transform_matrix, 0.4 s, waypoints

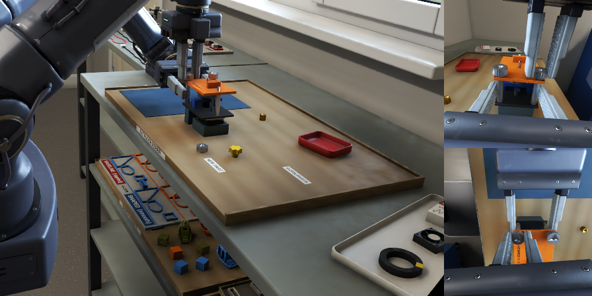R 482 112 123, 0 0 -100, 100 8 0, 19. L 510 116 81, 0 -99 -13, -100 0 0, 65. Camera 37 -844 405, 45 80 -39, 88 -46 8
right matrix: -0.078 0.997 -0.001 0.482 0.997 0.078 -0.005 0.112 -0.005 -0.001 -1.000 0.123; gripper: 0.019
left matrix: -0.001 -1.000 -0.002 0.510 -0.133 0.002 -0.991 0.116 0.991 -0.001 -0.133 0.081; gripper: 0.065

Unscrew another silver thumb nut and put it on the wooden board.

right matrix: -0.871 0.492 -0.002 0.482 0.492 0.871 -0.001 0.113 0.002 -0.002 -1.000 0.124; gripper: 0.000
left matrix: -0.005 -1.000 -0.002 0.510 -0.139 0.002 -0.990 0.117 0.990 -0.005 -0.139 0.079; gripper: 0.055
